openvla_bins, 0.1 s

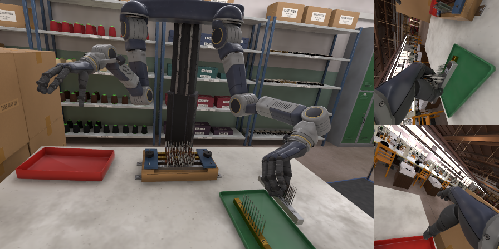R -356 -81 612, -17 97 -18, -29 -22 -93, 96, tips 15 -12 123, 21 106 124, 4 106 125, -13 107 122, -28 104 102. L 237 176 547, -10 96 -27, 99 13 9, 10, tips 16 -33 125, 22 -59 126, 4 -56 125, -12 -54 122, -28 -54 109. Base. Camera 417, 8 -94 -33

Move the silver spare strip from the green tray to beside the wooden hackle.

128 128 128 128 128 128 255 128 128 128 128 128 128 128 128 128 128 128 128 128 128 128 120 114 129 129 121 126 0 128 128 128 128 129 127 128 128 128 128 128 128 128 128 128 128 128 128
